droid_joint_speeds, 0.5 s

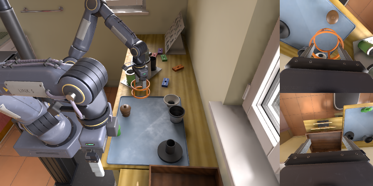R joints 46 7 37 71 -24 100 -14, 389 -419 479, 0 0 -100, 0 100 0, 110. L joints 6 27 20 107 -34 57 62, 435 175 230, 0 -1 -100, -49 87 0, 81. Torso joints 575. Base. Camera 519 -694 909, -8 76 -65, 100 7 -5

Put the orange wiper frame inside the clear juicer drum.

[0.00, 0.00, 0.00, 0.00, 0.00, 0.00, 0.00, 0.00, 0.42, -0.29, -0.06, -0.26, 0.21, 0.27, -0.70, 0.24, -0.001, 0.000, 0.000, 0.000]
